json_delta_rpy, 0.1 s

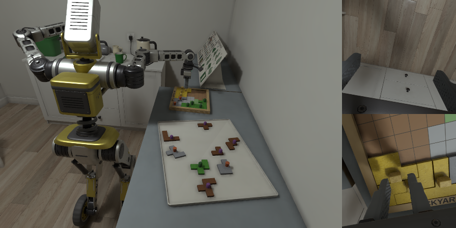R 439 -476 67, 1 0 -100, -100 3 -1, 27. L 469 254 195, 0 0 -100, 0 100 0, 110. Base. Camera -833 -462 644, 84 5 -54, 9 -99 4

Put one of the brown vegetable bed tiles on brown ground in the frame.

{"right": {"position": {"x": -17.8, "y": -5.1, "z": 2.8}, "rotation": {"roll": 0.0, "pitch": 0.0, "yaw": 1.4}, "grip": 0.31}}
